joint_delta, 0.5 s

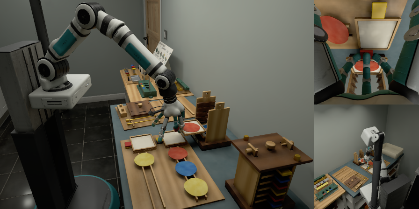R joints 18 41 91 11 37 -78, 675 -166 93, 22 5 -97, 59 79 17, 86, tips 0 -125 123, 112 -36 129, 15 16 146, 4 -6 133, -20 -9 147. Torso joints 752. Base. Camera 619 -1053 647, -4 90 -44, 100 4 -1

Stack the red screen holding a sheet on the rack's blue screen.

R471568378486546546485t500500500i500500500m490491493r499501501l512508494 B500500500
